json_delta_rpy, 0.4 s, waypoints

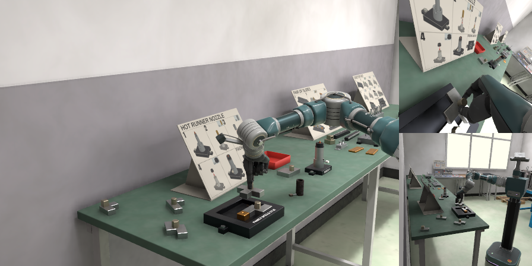R 496 -408 103, 2 1 -100, -19 -98 -1, 6, tips 15 32 124, 16 60 125, 7 45 63, -10 43 56, -22 41 51. Base. Camera 527 981 610, 10 -97 -23, -100 -10 -1

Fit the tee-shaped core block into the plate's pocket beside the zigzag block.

{"arm": {"position": {"x": -1.9, "y": 2.1, "z": -16.3}, "rotation": {"roll": 1.0, "pitch": -1.1, "yaw": -1.4}, "grip": 0.00, "thumb": {"thumb_x": 4.3, "thumb_y": 29.3, "thumb_z": -12.1}, "index": {"index_x": 5.2, "index_y": -26.5, "index_z": -13.1}, "middle": {"middle_x": -0.1, "middle_y": -0.8, "middle_z": 0.8}, "ring": {"ring_x": -0.3, "ring_y": -0.5, "ring_z": -0.1}, "little": {"little_x": 0.4, "little_y": 0.0, "little_z": 0.1}}}
